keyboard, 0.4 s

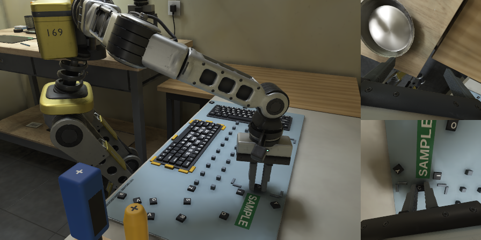R 177 427 555, 0 100 0, -99 0 16, 16. L -174 216 1403, 0 100 0, 98 0 -19, 110. Base. Camera 452, 0 43 90, 100 0 0

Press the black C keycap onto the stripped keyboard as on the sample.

R> a25 r14 w48 q13 x1
